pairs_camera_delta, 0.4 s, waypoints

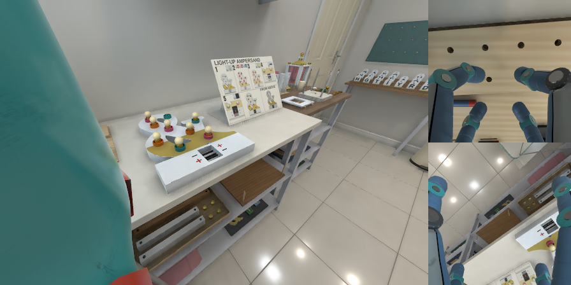R 186 -121 62, 0 83 56, -62 -44 65, 126, tips 0 -73 123, 72 0 123, 0 72 123, -72 0 123. L -553 -82 503, -6 80 60, 22 -58 79, 46, tips 0 29 123, 29 0 123, 0 -29 123, -30 0 123. Base. Head 52 34. Camera 319, 0 -83 -57

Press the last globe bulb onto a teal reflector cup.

R: position x=+0 y=+0 z=+0 | L: position x=-123 y=+48 z=-39 rotation rx=+0.8 ry=-1.1 rz=+1.7 grip=-1 thumb thumb_x=+0 thumb_y=+0 thumb_z=+0 index index_x=+0 index_y=+0 index_z=+0 middle middle_x=+0 middle_y=+0 middle_z=+0 ring ring_x=+0 ring_y=+0 ring_z=+0 | head pan=-0.1 tilt=-0.2
